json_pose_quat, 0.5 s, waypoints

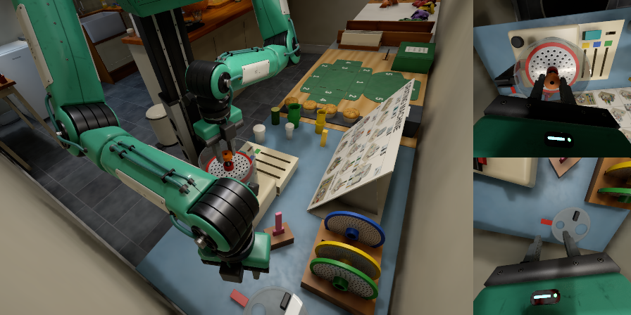R 621 -226 171, -1 0 -100, 72 70 0, 44. L 380 -95 228, 0 0 -100, -9 100 0, 30. Base. Camera 778 -278 628, -64 34 -69, 58 81 -13
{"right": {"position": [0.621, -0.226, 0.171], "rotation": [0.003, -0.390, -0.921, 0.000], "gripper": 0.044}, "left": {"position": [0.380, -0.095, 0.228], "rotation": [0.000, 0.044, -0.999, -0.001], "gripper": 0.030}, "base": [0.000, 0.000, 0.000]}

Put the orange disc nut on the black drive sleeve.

{"right": {"position": [0.622, -0.227, 0.171]}, "left": {"position": [0.380, -0.094, 0.208], "gripper": 0.021}, "base": [0.000, 0.000, -0.001]}
